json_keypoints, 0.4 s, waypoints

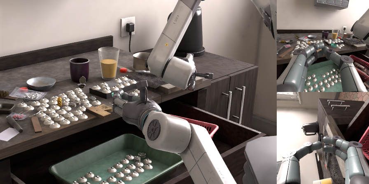R 295 -584 62, -22 -93 -29, 3 29 -96, 0, tips 0 -10 130, 12 7 131, -12 7 131. L 497 -234 105, 44 -90 -2, -90 -44 0, 0, tips 0 5 145, 12 -5 146, -12 -4 146. Camera 441 863 540, 2 -93 -36, -100 -3 2
{"right": {"points": [321.0, -472.3, 96.8, 294.2, -587.0, 71.6, 294.8, -581.2, 52.4], "thumb": [0.0, -10.0, 129.5], "index": [11.5, 7.1, 131.3], "middle": [-11.5, 7.3, 130.8]}, "left": {"points": [443.2, -126.0, 107.7, 487.6, -238.0, 105.5, 505.5, -229.1, 105.5], "thumb": [0.0, 5.4, 145.1], "index": [11.5, -4.9, 146.2], "middle": [-11.5, -3.8, 145.9]}}

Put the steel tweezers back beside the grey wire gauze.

{"right": {"points": [321.6, -471.3, 60.3, 294.3, -586.1, 36.2, 295.6, -580.6, 17.0], "thumb": [0.0, -9.0, 128.5], "index": [11.5, 5.6, 130.6], "middle": [-11.5, 4.3, 128.8]}, "left": {"points": [443.1, -125.9, 107.7, 487.4, -237.9, 105.6, 505.3, -229.0, 105.6], "thumb": [0.0, 3.4, 144.3], "index": [11.5, -4.4, 145.3], "middle": [-11.5, -2.7, 145.2]}}
